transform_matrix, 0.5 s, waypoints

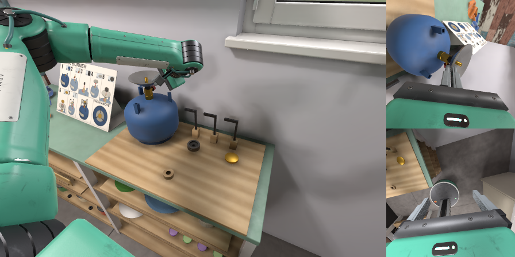R 488 -208 435, 0 0 -100, 0 -100 0, 110. L 628 473 290, 15 80 -58, 7 57 82, 4. Base. Head 29 38. Camera 131 42 569, 69 38 -62, 48 -88 0
right matrix: 1.000 -0.001 -0.002 0.488 -0.001 -1.000 0.001 -0.208 -0.002 -0.001 -1.000 0.435; gripper: 0.110
left matrix: -0.986 0.069 0.152 0.628 0.164 0.574 0.802 0.473 -0.032 0.816 -0.578 0.290; gripper: 0.004
base: 0.000 0.000 0.000
head: 0.501 0.663

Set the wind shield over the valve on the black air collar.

right matrix: 1.000 -0.001 -0.002 0.488 -0.001 -1.000 0.002 -0.208 -0.002 -0.002 -1.000 0.435
left matrix: -0.986 0.069 0.150 0.628 0.162 0.573 0.803 0.473 -0.030 0.817 -0.576 0.288; gripper: 0.019
base: 0.000 0.000 0.001
